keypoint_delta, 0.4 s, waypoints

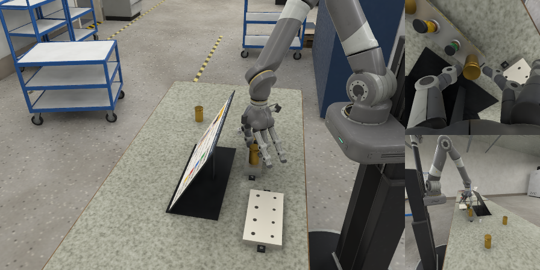R 183 739 1076, 0 100 0, 47 0 -88, 46, tips 0 -36 176, 30 124 157, 0 33 178, -30 124 157. Base. Camera 854, -1 54 84, 100 2 0

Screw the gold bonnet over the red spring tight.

R500500500505500490495500509t500506500i500500500m500494500r500501499 B500500500
